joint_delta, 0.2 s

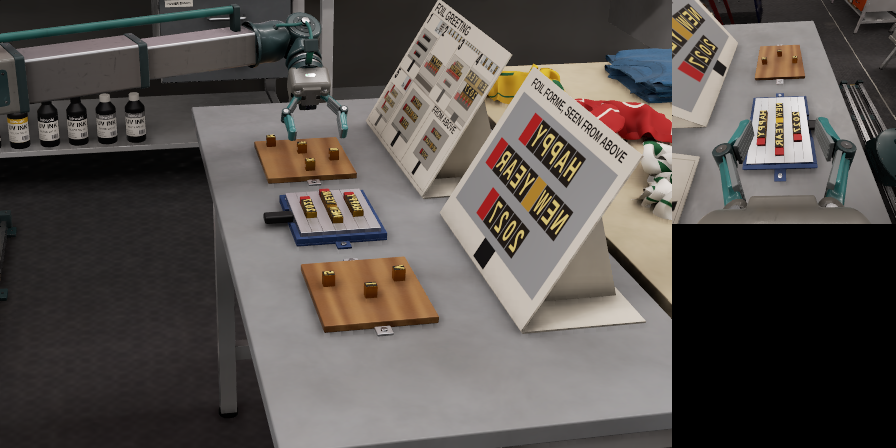R joints -18 90 190 190 -59 -106 -81, 848 57 141, -1 -86 -50, -100 1 0, 77. Torso joints 561. Base. Camera 482 -1742 808, 20 89 -42, 98 -21 2

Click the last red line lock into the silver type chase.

R498514508508496491488504 B500500500
